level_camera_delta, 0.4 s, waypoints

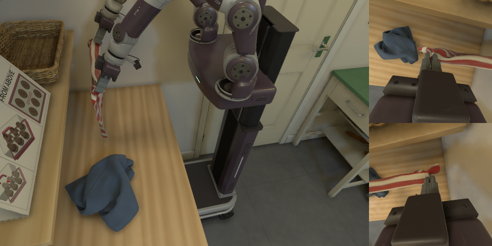R -348 565 1038, -49 86 -12, -25 0 97, 2. L -263 568 704, -48 87 -12, -25 0 97, 8. Base. Camera 1755, 5 72 69, 100 -7 0

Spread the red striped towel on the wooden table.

R466521490499500502502 L467522490499499502499 B500500500
